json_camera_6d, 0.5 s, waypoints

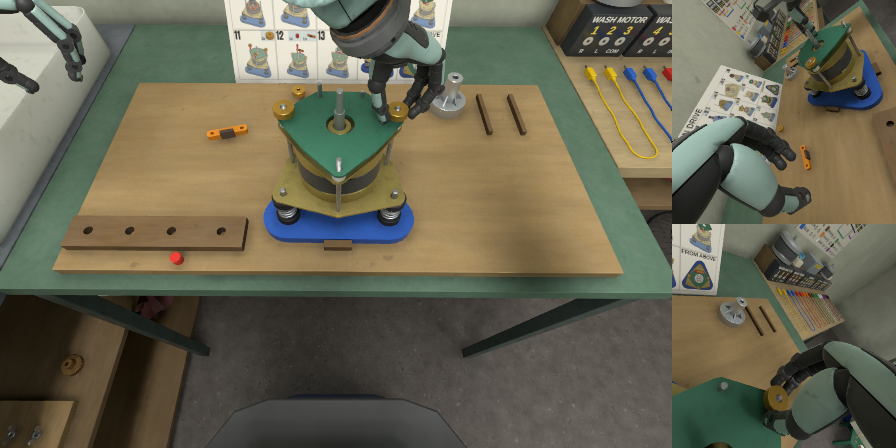R 71 -132 370, -1 49 87, 94 -29 17, 21, tips 8 22 104, 20 55 105, 6 56 105. L -298 -156 334, 0 49 87, -83 49 -27, 29, tips 13 -18 104, 20 -59 105, 5 -60 105. Base. Head 0 46. Camera 1240, 0 -49 -87
{"right": {"position": [0.071, -0.132, 0.370], "rotation": [-0.335, -0.822, 0.460, 0.942, -0.289, 0.171], "gripper": 0.021, "thumb": [0.008, 0.022, 0.104], "index": [0.020, 0.055, 0.105], "middle": [0.006, 0.056, 0.105]}, "left": {"position": [-0.298, -0.156, 0.334], "rotation": [0.565, 0.721, -0.401, -0.825, 0.493, -0.275], "gripper": 0.029, "thumb": [0.013, -0.018, 0.104], "index": [0.020, -0.059, 0.105], "middle": [0.005, -0.060, 0.105]}, "base": [0.000, 0.000, 0.000], "head": [0.000, 0.799]}

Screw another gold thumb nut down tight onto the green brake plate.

{"right": {"position": [0.072, -0.133, 0.370], "rotation": [-0.949, -0.277, 0.153, 0.316, -0.823, 0.472], "gripper": 0.027, "thumb": [0.009, 0.019, 0.104], "index": [0.020, 0.057, 0.105], "middle": [0.006, 0.058, 0.105]}, "left": {"position": [-0.297, -0.156, 0.334], "rotation": [0.565, 0.722, -0.401, -0.825, 0.493, -0.276], "gripper": 0.029, "thumb": [0.013, -0.018, 0.104], "index": [0.020, -0.060, 0.105], "middle": [0.005, -0.059, 0.105]}, "base": [0.000, 0.000, 0.000], "head": [0.000, 0.799]}
